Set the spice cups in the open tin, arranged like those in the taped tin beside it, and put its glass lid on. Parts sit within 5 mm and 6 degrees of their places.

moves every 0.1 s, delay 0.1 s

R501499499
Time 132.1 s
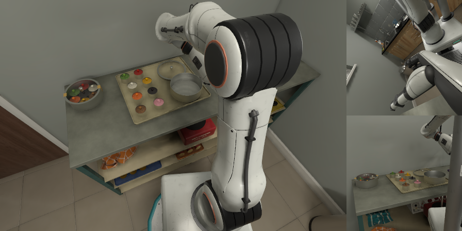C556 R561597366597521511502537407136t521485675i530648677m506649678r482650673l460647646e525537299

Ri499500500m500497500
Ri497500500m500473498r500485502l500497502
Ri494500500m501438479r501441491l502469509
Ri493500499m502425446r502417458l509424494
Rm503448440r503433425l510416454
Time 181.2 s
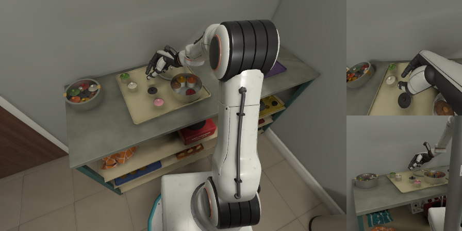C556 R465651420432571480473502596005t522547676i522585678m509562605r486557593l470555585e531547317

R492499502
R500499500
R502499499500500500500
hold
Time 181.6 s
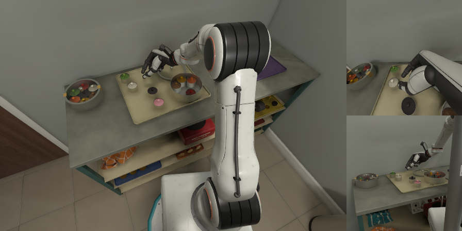C556 R461651421433571479472502596005t522547676i522585678m509562605r486557594l470555585e529548319

hold
R499500499
R489504499
R477509498
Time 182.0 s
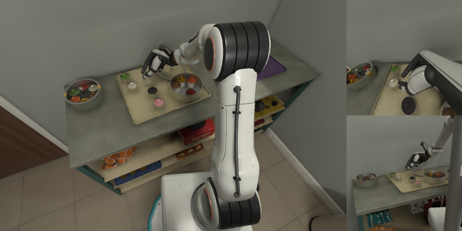C556 R459651421433571479472502596005t522547676i522585678m509562605r486557594l470555585e528549320

R467514497
R464517496
R469522497
R478524498
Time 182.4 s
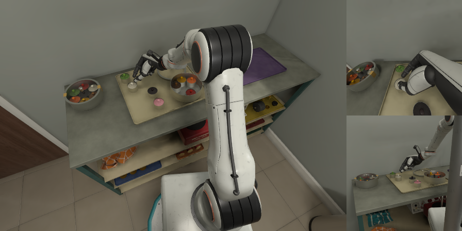C556 R445660420433571478471503596005t522547676i522585678m509562605r486557594l470555585e522553324

R488521499
R495515499
R499507499
R501501499
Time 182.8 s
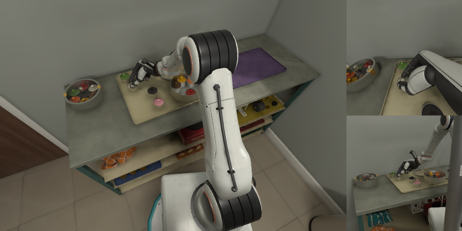C556 R441666420433571479472502596005t523547676i522585678m509562605r486557594l470555585e519556327

Ri499501500
Rt499502500i500498500
Rt499504500i500496500
hold
Rt498499500i500496500
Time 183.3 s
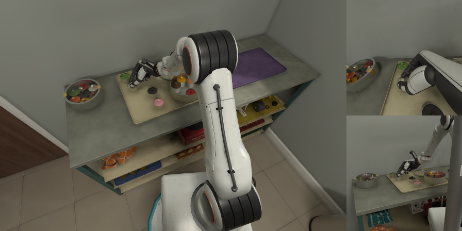C556 R441666420433571479472502596003t523548677i522583678m509562605r486557594l470555585e519556327

Rt498498500i500496500
Ri500495500
Rt498502500i500499500
Rt499507498i501496498m500500498r500500498l500500499
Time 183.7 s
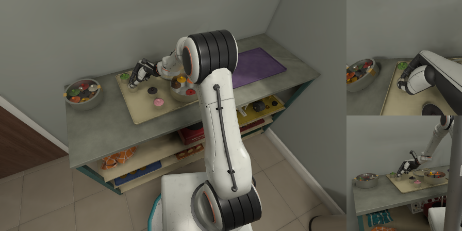C556 R441666420433571479472502596002t523547677i523579679m509562605r486557594l470555585e519556327

Rt500512497i502492497m500499495r500500496l501500496
Rt500513496i502489496r500500496l501501496
Rm500500495r500500496l501501496
Ri501488496m500500495r500500496l501501496
